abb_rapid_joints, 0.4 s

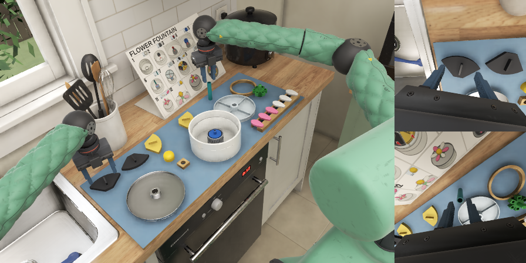R joints 98 27 -87 76 -85 97 -131, 925 -100 121, 0 0 -100, 0 -100 0, 29. L joints 114 67 -110 113 99 -88 50, 694 406 60, 0 0 -100, 9 -100 0, 70. Torso joints 553. Camera -57 337 799, 70 -26 -67, -42 -90 -10
T_ROB_R: MoveAbsJ [98.1,27.0,-87.2,76.0,-85.0,97.3,-130.7], vmax, fine, tool0;
T_ROB_R: g_MoveTo 28.7;
T_ROB_L: MoveAbsJ [114.0,66.8,-109.8,112.8,99.0,-88.1,49.6], vmax, fine, tool0;
T_ROB_L: g_MoveTo 69.7;
Set_torso [553.1];

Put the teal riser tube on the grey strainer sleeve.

T_ROB_R: MoveAbsJ [96.0,27.4,-87.9,77.0,-86.4,95.3,-130.3], vmax, fine, tool0;
